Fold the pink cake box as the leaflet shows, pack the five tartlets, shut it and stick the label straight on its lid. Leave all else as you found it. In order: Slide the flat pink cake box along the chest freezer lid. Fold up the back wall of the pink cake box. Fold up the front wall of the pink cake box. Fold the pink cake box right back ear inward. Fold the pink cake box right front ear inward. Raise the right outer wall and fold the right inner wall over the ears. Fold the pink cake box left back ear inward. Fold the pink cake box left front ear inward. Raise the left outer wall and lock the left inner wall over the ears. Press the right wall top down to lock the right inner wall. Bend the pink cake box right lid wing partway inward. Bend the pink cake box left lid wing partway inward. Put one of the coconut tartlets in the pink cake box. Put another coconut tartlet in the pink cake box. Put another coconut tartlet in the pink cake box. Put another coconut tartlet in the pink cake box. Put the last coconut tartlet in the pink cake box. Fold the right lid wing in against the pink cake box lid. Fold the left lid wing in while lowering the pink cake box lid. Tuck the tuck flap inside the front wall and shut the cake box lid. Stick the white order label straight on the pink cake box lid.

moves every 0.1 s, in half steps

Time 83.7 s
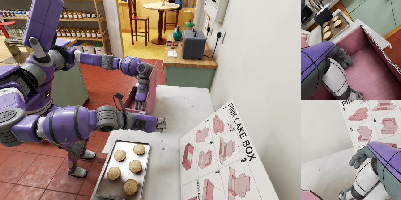C540 R505615361532558575591504458063t515507624i521586625m504586625r487586621e394591326 L486644408500600499517501599065t515494624i521414625m504413625r487414622e435605474

hold
L502528504499500502500t501495501
hold
Lt502494501
R506502505 Lt501496500
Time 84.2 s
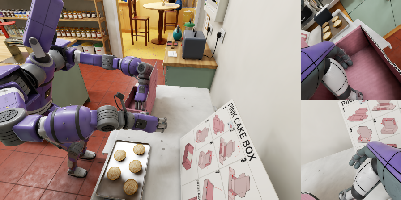C540 R506615361533558575590504457063t515507624i521586625m504586625r487586621e394591327 L486644408501600499517501598065t514494624i521414626m504414625r487414622e435605474

R512500534500500497500 Lt501493500i500503500m500502500
R511498564498500493500 Lt501490500i500504500m500503500
R487494566494492488500 Li500505500
R462492549492482484500 Li500504500
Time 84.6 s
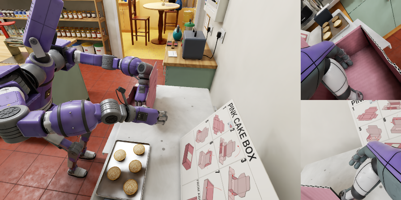C540 R506614372535558574591499459063t515508624i521586625m504586625r487586621e395589327 L486644408501600499517501598064t515494624i521415626m504414625r487414622e435605474

R454494540494470488500 Lt501492500m500502500
R458496551499462494500 Lt501493500i500502500m500501500
R470496562503472500500t502497500 Lt501494500i500501500
R478494564502488501500t503495500e505486504 Lt500495500
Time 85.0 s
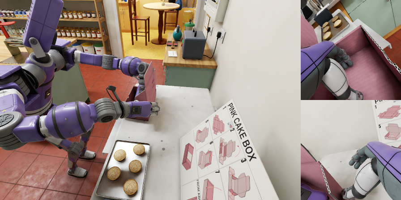C540 R497613381522557579597492479058t512513624i521586625m504586625r487586621e392593325 L486644408500600499517501598064t515494624i521416625m504415625r487414622e435605474

R490494545t504493500e502474504 Li499500500
R499500512t505494500 Lt500496500i500499500m500499500
R506508466500502497500t504495500
R505516431498502496500t503497500 L502522501
